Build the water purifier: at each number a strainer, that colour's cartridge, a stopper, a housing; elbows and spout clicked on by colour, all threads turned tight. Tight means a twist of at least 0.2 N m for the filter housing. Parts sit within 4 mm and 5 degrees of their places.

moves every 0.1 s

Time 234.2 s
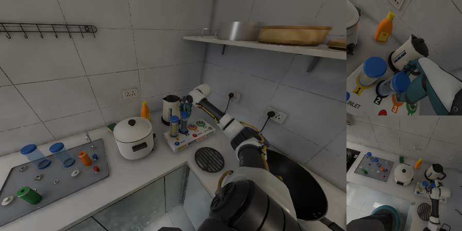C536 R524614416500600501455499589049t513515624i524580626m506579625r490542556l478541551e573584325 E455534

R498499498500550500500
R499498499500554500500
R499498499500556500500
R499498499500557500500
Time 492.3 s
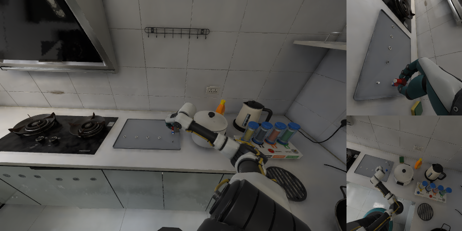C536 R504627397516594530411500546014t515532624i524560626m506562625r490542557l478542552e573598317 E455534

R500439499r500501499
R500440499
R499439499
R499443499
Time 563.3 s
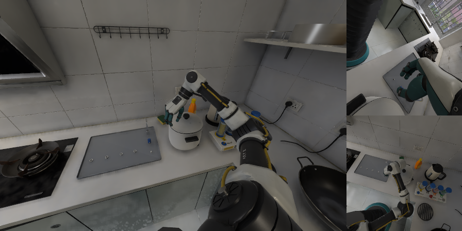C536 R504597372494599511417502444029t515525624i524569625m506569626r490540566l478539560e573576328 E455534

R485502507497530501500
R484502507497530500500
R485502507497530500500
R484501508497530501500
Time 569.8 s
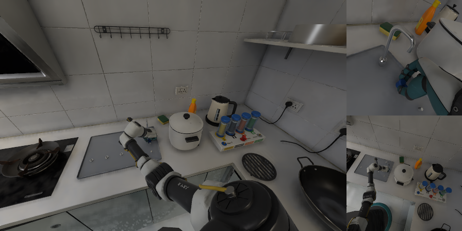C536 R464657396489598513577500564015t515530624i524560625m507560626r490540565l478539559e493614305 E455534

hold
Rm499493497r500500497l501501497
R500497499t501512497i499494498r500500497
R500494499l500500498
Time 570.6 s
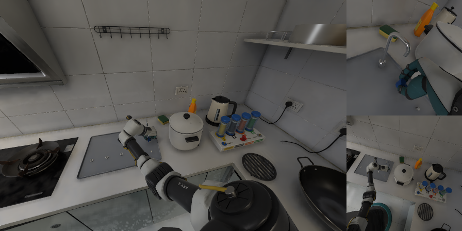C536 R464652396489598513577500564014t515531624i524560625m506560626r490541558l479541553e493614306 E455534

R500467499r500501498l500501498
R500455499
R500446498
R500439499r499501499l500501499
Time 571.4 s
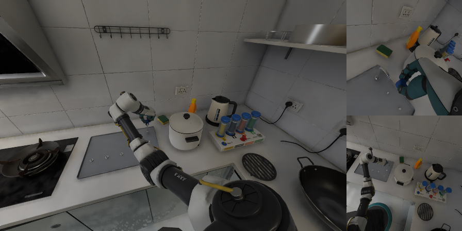C536 R463613396489598514577500564014t515531624i524560625m506560626r490542556l478542551e488603312 E455534

R500440498
R500446499
R501455498
R500474498t500512496r500501499
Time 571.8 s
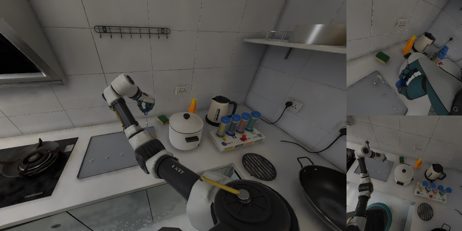C536 R464594396489598514577500564014t515531624i524560625m506560626r490542556l478542551e483593317 E455534

R500488498
hold
R500498499
hold
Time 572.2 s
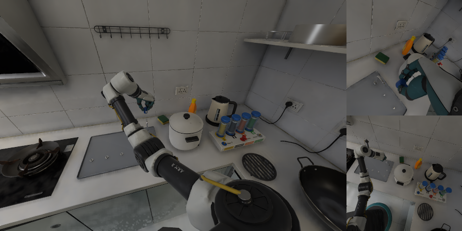C536 R464593396489598513577500564014t514531624i523560625m506560626r490543556l478542551e483591317 E455534

B501497496
B504487485
B507472470
B510458455
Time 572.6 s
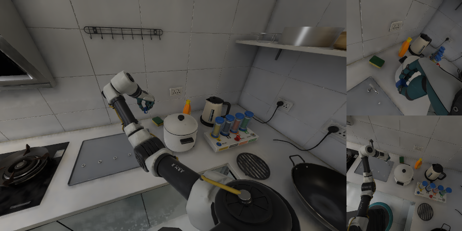C535 R464592397490598514577499564014t514531624i523560625m506560626r490543556l478542551e482591318 E455534

R506502505499500501500 B512448444
B513442436
R501498498 B514440434
B513443438
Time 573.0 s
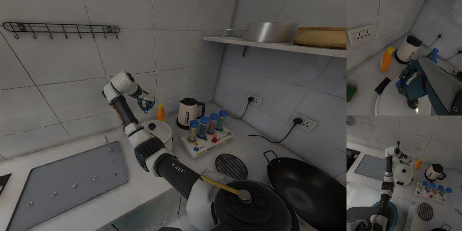C536 R464593396489599513577500564014t514531624i523560625m506560626r490543556l478542551e480591313 E455534

B511451447
B508462458
B506476473
hold
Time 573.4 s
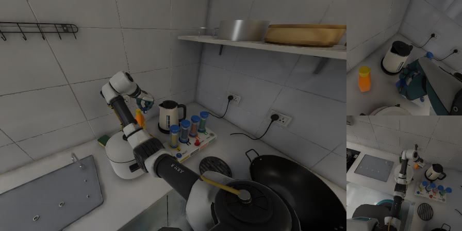C536 R463593395488598513577501564014t514531624i523560625m506560626r490543556l478542551e480591314 E455534

hold
hold
hold
hold
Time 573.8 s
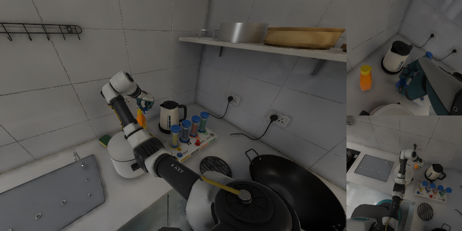C535 R464592396489598514577500564014t514531624i523560625m506560626r490543555l478542551e483591318 E455534

hold
hold
hold
hold
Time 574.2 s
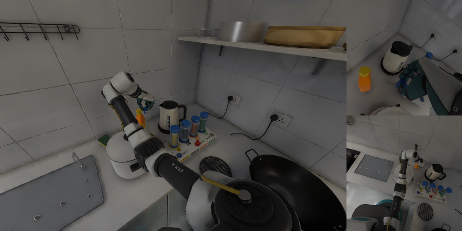C536 R464593396489598513577500564014t514531624i523560625m506560626r490543556l478542551e483591317 E455534

hold
hold
R501496499
R503487500
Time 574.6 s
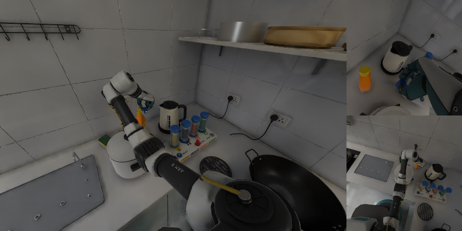C536 R464592396489598513577500564014t514531624i523560625m506560626r490543556l478542551e483591317 E455534

R506477503500499501500
R519478511500493503500
R532486519501487505500
R545495525502480505500
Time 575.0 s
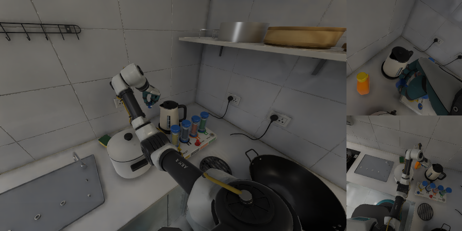C535 R472586402483598512569503572014t514531624i523560625m506560626r490543555l478542551e488589322 E455534

R549497525504476505500
R547494519506474503500
R543489512508473500500t501513496i499494498
R538487502509475497500t501515496i499493498m500492497
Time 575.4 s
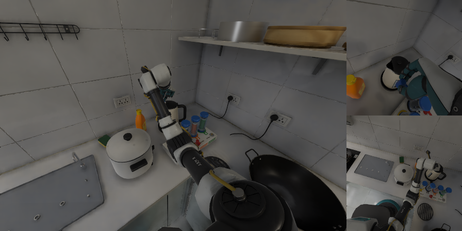C536 R489584409477596513541498591014t514531624i523560625m506560626r490543555l478542551e510596329 E455534

R537491495509480496500t501517495i499492497m500491496
R540502487507493495500
R545514482505505494500t501511497i499495498m500493497
R546521475504512493500
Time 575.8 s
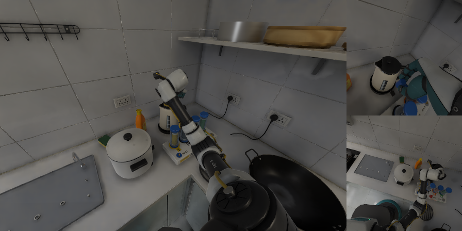C536 R505587405483596520534487593014t514531624i524560625m507560626r490543555l478542551e537601329 E455534

R544522469504513491500t501512496
R537521461505511490500t501514496i499494498m499492497
R528520454505508488500t502516496i499493498
R517520448504503488500t502517495m499491496
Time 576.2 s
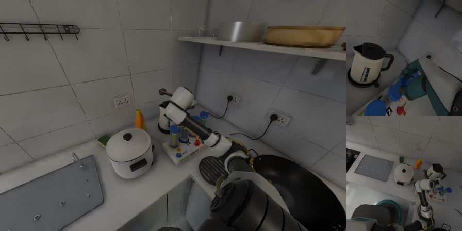C536 R519596390499596528543475587014t514531624i524560625m506560626r490543555l478542551e564600321 E455534

R507522446502499489500
R500530452499498494500i498492497e538479485
R495539459496499500500e524495483
R492547467493500506500e517505481
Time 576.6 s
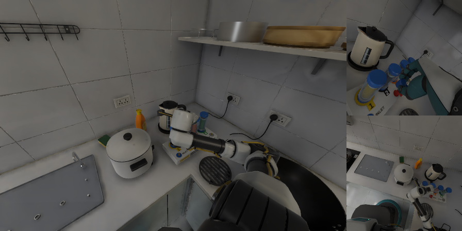C535 R520608373504596527540474588014t514531624i524560625m506560626r490543555l478542551e580593315 E455534

R490549473492502510500e508520476
R489548475490504513500e496538471
R487545476489505513500t501511497i499495498m500493497
R487539484490505511500
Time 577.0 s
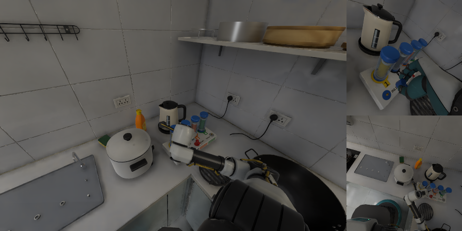C535 R516627363489598515547492588014t514531624i524560625m506560626r490543555l478542551e580606304 E455534

R488535494491504507500
R492531500494503504500
R495528500
R498518499
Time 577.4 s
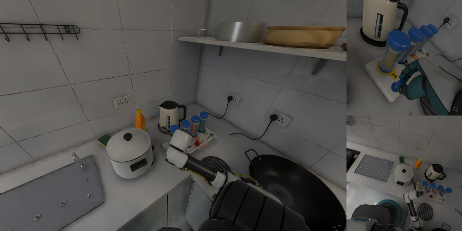C535 R514637362485598508550501586014t514531624i524560625m506560626r490543555l478542551e572619295 E455534

R499508499
hold
hold
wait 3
R497499500
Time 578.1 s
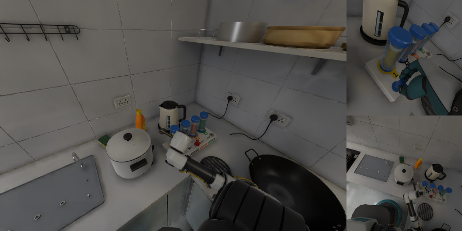C535 R514640362485598508550500586014t514531624i524560625m506560626r490543555l478542551e571620293 E455534

hold
hold
hold
R500502499
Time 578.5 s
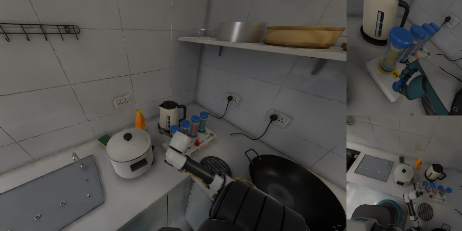C535 R513640363485598508550501586014t514531624i524560625m506560626r490543555l478542551e570621293 E455534

R500505499
R500506499
R499505499t502512497
R499506499
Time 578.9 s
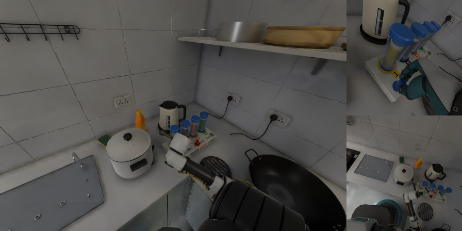C535 R514642363485598508550500586014t514531624i524560625m506560626r490543555l478542551e570622291 E455534

R499506499
R499504500
hold
hold
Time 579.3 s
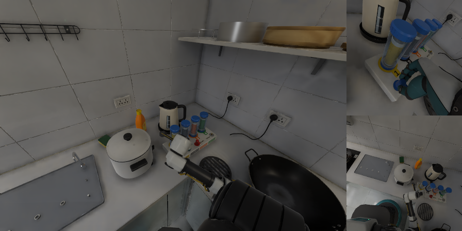C535 R514644363485598508550500586014t515531624i524560625m506560626r490543555l478542551e569623290 E455534

R498499499
hold
hold
hold
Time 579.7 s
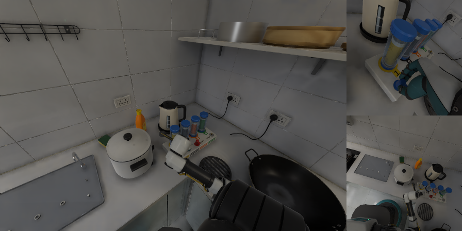C535 R514645363485598508550500586014t515531624i524560625m506560626r490543555l478542551e569623290 E455534

R499499499500498500500
R499500499500497500500
hold
hold
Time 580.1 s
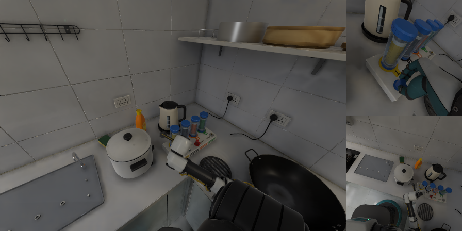C535 R514645363485598508548500588014t515531624i524560625m506560626r490543555l478542551e571622290 E455534

hold
Rt501509497i500496499m500495498
Rt500503500i500499500m500498500
Rt500499500i500501500m500501500
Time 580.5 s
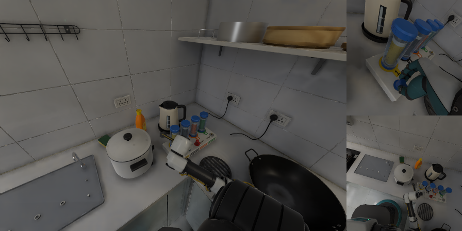C535 R514645362485598508548500588016t514530625i524560625m506561626r490543555l478542551e571622290 E455534

Rt500497500i499503500m500503500
Rt500495500i500505500m500505500
Rt500494500i500507500m500509499r500499504l501498503
Rt501497500m500506499l501497504
